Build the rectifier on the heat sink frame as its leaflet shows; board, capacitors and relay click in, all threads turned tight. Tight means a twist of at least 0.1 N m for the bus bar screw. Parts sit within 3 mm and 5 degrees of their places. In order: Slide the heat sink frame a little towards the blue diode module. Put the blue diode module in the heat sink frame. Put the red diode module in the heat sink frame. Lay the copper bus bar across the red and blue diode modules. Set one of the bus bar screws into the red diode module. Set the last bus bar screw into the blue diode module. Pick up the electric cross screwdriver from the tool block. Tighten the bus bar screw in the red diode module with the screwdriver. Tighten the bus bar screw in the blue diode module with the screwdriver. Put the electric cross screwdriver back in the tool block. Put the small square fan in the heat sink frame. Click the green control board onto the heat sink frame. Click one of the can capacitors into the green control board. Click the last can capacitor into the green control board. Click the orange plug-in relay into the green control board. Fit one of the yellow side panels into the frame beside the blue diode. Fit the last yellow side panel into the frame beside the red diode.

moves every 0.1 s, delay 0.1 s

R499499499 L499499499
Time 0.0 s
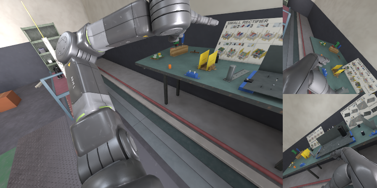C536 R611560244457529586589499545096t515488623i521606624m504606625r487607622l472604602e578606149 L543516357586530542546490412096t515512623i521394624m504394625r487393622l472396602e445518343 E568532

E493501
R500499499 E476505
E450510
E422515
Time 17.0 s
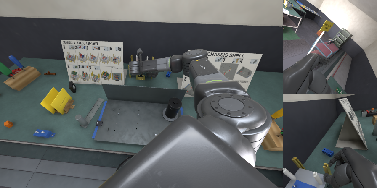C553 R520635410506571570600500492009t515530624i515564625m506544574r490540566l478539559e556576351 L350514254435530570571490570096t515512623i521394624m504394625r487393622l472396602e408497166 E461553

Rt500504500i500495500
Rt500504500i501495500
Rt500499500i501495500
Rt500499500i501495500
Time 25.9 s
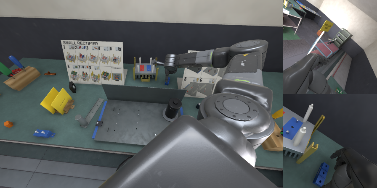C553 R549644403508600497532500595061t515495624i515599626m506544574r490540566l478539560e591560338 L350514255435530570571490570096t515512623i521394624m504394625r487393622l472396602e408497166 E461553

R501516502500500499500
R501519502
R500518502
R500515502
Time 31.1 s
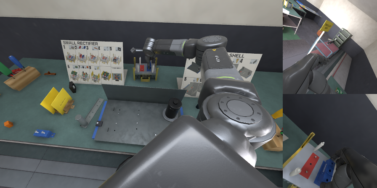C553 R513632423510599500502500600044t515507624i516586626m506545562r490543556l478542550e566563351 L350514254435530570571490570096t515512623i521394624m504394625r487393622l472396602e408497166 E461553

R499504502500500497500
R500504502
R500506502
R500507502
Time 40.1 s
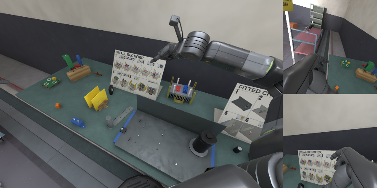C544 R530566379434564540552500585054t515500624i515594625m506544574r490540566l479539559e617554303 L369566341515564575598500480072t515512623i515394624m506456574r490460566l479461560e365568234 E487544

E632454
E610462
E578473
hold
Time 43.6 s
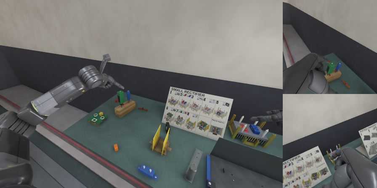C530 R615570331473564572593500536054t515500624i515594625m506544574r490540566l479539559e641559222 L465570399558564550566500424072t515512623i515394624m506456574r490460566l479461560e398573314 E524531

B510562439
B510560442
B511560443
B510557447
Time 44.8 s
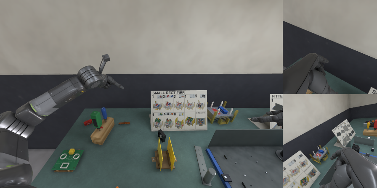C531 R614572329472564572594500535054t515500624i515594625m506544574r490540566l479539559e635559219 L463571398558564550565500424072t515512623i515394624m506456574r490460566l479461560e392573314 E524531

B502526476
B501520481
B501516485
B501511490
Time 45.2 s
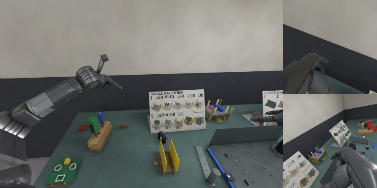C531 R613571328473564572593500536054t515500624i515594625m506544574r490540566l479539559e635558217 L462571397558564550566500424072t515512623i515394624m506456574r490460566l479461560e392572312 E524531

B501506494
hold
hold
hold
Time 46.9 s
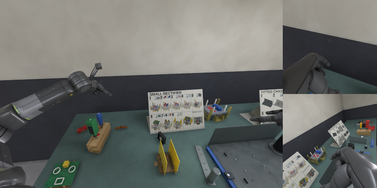C531 R612571329473564572593500536054t515500624i515594625m506544574r490540566l479539559e634558218 L444585398548578541566500424048t515496624i516410625m506456574r490460566l479461560e384568306 E524531

L461534504492500510500t500486499i500512499m500500499r500500499l500500499
L462534504491500510500t500501500i500501500m500501500l500500499
L462533504491499510500t499500500i500501500l500500501
L462534504492499510500t501489498i501513498m500500499l501500500
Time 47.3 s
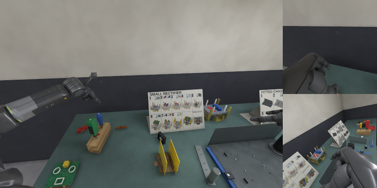C531 R612571329473564572593500536054t515500624i515594625m506544574r490540566l479539559e634558218 L427600398536588530565500424029t515484624i516424625m506456574r490460566l479461559e381566302 E524531

L462534504492500509500t502468493i503531492m500500497r500500498l500500498
L461534503492500509500t500499500i499499500m500499500r500499500l501500500
L462534504492500510500t499511502i498486503m500500501r500500501l500500501
L465536504492500509500m500500502
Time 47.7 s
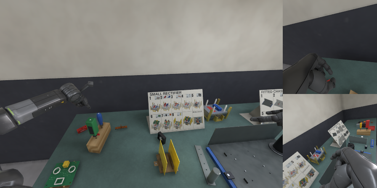C531 R612571329473564572593500536054t515500624i515594625m506544574r490540566l479539559e634558218 L410614399523596519566500425002t516466621i517442621m506456572r490460565l479461558e380566301 E524531

L469538504493499508500
L474540504495499507500i500498500
L480542504496500505500
L486543503497500504500
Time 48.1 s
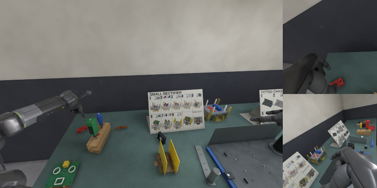C531 R612571329473564572593500536054t515500624i515594625m506544574r490540566l479539559e634558218 L396630399510599509566500425029t515483625i515423626m506457574r490460566l479461560e382571303 E524531

L492542502498500503500
L496538502
L498531502
L499519502
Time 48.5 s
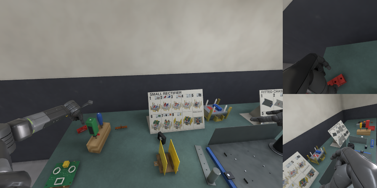C531 R612571329473564572593500536054t515500624i515594625m506544574r490540566l479539559e634558218 L392647399507600506566500425029t515484625i515423626m506457574r490460566l479461560e386578306 E524531

L500507502
hold
hold
hold
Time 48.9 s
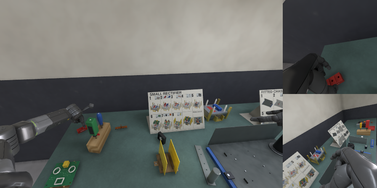C531 R612571329473564572593500536054t515500624i515594625m506544574r490540566l479539559e634558218 L392651399506600506566500425029t515484625i515423626m506457574r490460566l479461560e386579307 E524531

hold
L498503503
L497503504
L497503503
hold
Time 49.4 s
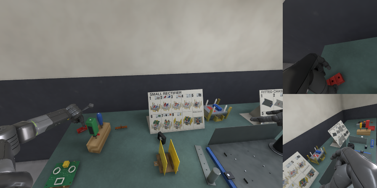C531 R612571329473564572593500536054t515500624i515594625m506544574r490540566l479539559e634558218 L391651400506600506566500425029t515484625i515423626m506457574r490460566l479461560e387580307 E524531

hold
hold
L501509502
L502517502
L502520502
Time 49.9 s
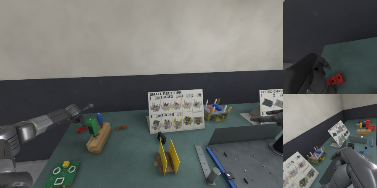C531 R612571329473564572593500536054t515500624i515594625m506544574r490540566l479539559e634558218 L392652400506600506566500425029t515484625i515423626m506457574r490460566l479461560e387580307 E524531

L501518503
R499501502 L500515503
L500512502
L500508502
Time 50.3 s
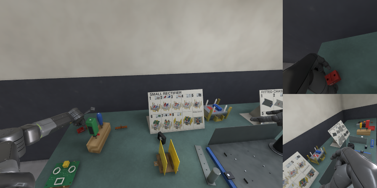C531 R612571329473564572593500536054t515500624i515594625m506544574r490540566l479539559e634558218 L392659400506600506566500425029t515484625i515423626m506457574r490460566l479461560e389584308 E524531

hold
hold
hold
Lt500494500i500506500
hold
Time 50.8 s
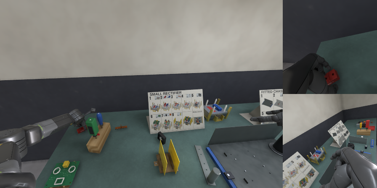C531 R612571329473564572593500536054t515500624i515594625m506544574r490540566l479539559e634558218 L393661400506600506566500425029t515484625i515423626m506457574r490460566l479461560e389585308 E524531

Lt500494500i500506500
L499503502t500495500i500506500
Lt500496500i500506500
Lt500496500i500506500
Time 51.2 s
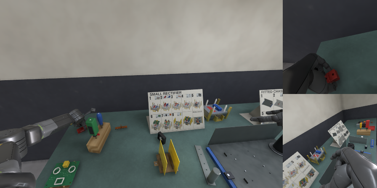C531 R612571329473564572593500536054t515500624i515594625m506544574r490540566l479539559e634558218 L392661400506600506566500425018t515476625i515431626m506457574r490460566l479461560e389585308 E524531

Lt500495500i500506500
L499502502t500495500i500502500
Lt501493498i501508498m500500499r500500499l500500499
Lt501486496i502516495m500500497r500500497l500500497
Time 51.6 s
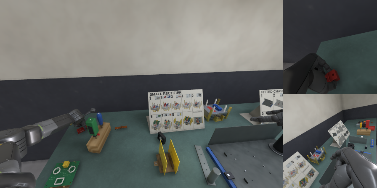C531 R612571329473564572593500536054t515500624i515594625m506544574r490540566l479539559e634558218 L392661400506600506566500425013t515474625i515434626m506457574r490460566l479461560e389585308 E524531

Lt502480493i504522492l501500497
Lm500500497r500500497
L499494502500499500500t501479494i503521493m500500497r500500497l501499497
L499480501500498500500m500500497
L497466500500495500500t502479494m500500497r500500497l500500498
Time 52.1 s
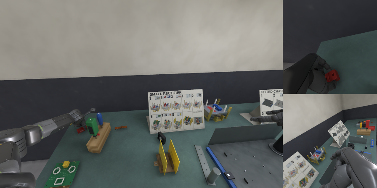C531 R612571329473564572593500536054t515500624i515594625m506544574r490540566l479539559e634558218 L393660399506600506566500425012t515473624i516436626m506456570r490460562l479461556e389584308 E524531

L496458499500490500500m500500497r500500497l500500498
L494455497499486499500
L494453497499484499500m500500497r500499498l500499498
L494453497499484500500
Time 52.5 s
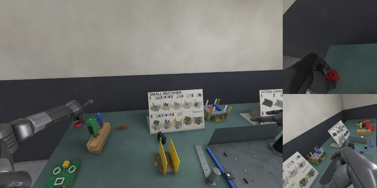C531 R612571329473564572593500536054t515500624i515594625m506544574r490540566l479539559e634558218 L391642398506600507576500435012t515473624i515436626m507456567r490460559l479460553e385577306 E524531

L495454497500485500500
L494453497500485500500m500499498r499499499l500499499
L494453497499485500500
L494454497499485500500
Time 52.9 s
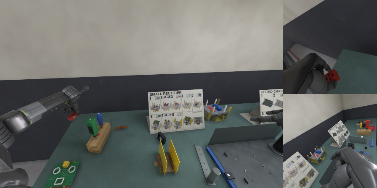C531 R612571329473564572593500536054t515500624i515594625m506544574r490540566l479539559e634558218 L389621396504600508589500455012t515473624i515436626m507456564r490459558l478459552e385572306 E524531

L494455497499485500500r500499499
L494453497500485500500
L495454497500486500500
L495459497499487500500e508488511
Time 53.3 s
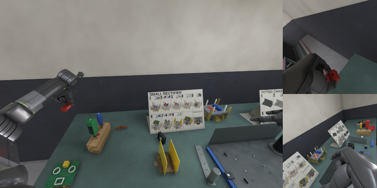C531 R612571329473564572593500536054t515500624i515594625m506544574r490540566l479539559e634558218 L386599393502600509597500476012t515473624i515436626m507455563r490458556l478458551e388570311 E524531

L496468499499489500500r500498499e507487509
L497480500500493500500e503490505
L498493501500497500500
hold
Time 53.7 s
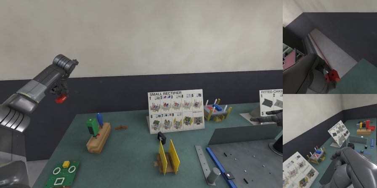C531 R612571329473564572593500536054t515500624i515594625m506544574r490540566l479539559e634558218 L385585392501600509600500492012t515473624i515436626m507455563r490457556l478458551e391566315 E524531

hold
hold
L500502503
hold
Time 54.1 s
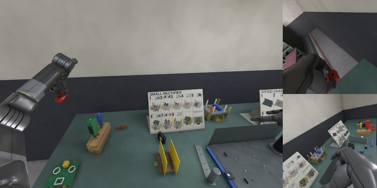C531 R612571329473564572593500536054t515500624i515594625m506544574r490540566l479539559e634558218 L385584392501600509600500492012t515473624i515436626m507455563r490457556l478458551e392566315 E524531

L500502503
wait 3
B502497499
B507490495
B514479489
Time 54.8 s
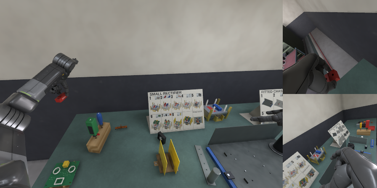C531 R612571329473564572593500536054t515500624i515594625m506544574r490540566l479539559e634558218 L385584392501600509600499492012t515473624i515436626m507455563r490457556l478458551e392566316 E524531

L503500503499500501500 B520467484
L505500503 B526458480
L503500502 B530453477
B532449475
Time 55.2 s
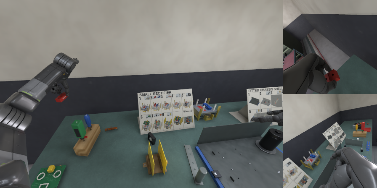C531 R613571328473564572594500535054t515500624i515594625m506544574r490540566l479539559e635558217 L386584392501600508600500492012t515473624i515436626m507455563r490457556l478458551e393566316 E524531

B532448474
B530450475
B528454477
B524460480
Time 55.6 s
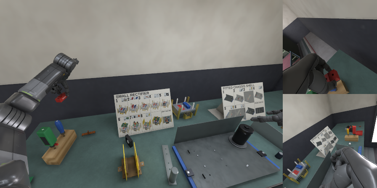C531 R613571329473564572593500536054t515500624i515594625m506544574r490540566l479539559e635559217 L385584392501600508600500492012t515473624i515436626m507455563r490457556l478458551e393566316 E524531

B519469485
B514480491
B507491496
L493504503500500499500 B505496498
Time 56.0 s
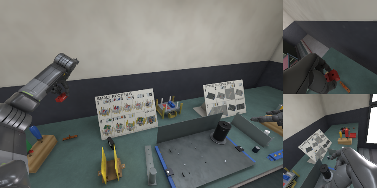C531 R612571329472564572593501536054t515500624i515594625m506544574r490540566l479539559e632558218 L384583392500600508600501492012t515473624i515436626m507455563r490457556l478458551e391566317 E524531

B511490495
B521480489
B529470483
L509499504 B536462478
